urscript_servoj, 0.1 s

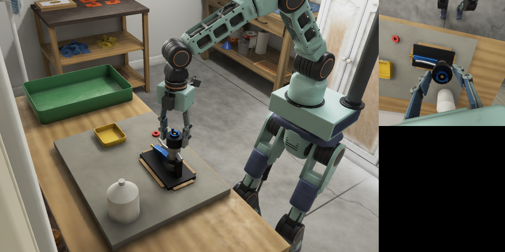R joints 2 36 -14 84 9 61 -37, 576 -113 1033, 0 0 -100, -32 95 0, 64. Torso joints 403. Base. Camera 1143 560 1698, -56 -60 -58, -75 66 4
servoj([0.0336, 0.6248, -0.2506, 1.4663, 0.1648, 1.0720, -0.6421])
rq_move(136)
set_torso([0.403])
set_base([0.000, 0.000, 0.0000])

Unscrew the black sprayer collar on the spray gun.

servoj([-0.0322, 0.6376, -0.3507, 1.4656, 0.2333, 1.0809, -0.2184])
